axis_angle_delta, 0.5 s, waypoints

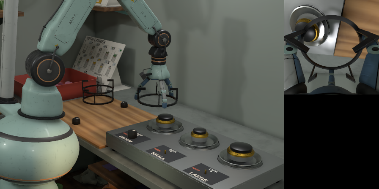R 415 -92 165, -1 1 -100, 37 93 0, 142, tips 0 -88 143, 76 43 143, -75 43 143. Base. Camera -638 -1339 673, 59 75 -29, 79 -61 1

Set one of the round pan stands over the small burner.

position: -1.5 -14.9 0.0; rotation: -0.18 0.08 -0.98 4.2; thumb: 0.0 1.7 0.5; index: -2.6 -1.4 0.8; middle: 2.5 -1.4 0.8
